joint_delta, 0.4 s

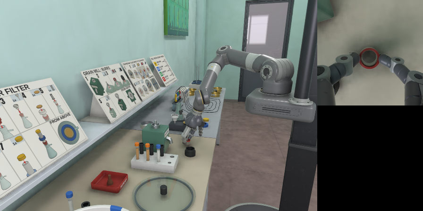R joints 38 78 60 133 79 -76 39, 476 128 832, 31 -1 -95, -5 -100 0, 34, tips 0 -31 175, 30 113 166, 0 26 177, -30 113 166. Torso joints 852. Camera -74 1260 1397, 53 -80 -28, -84 -55 -2

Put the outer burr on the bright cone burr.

R504423591501629501451485t500512497i500487508m500482493r500486508
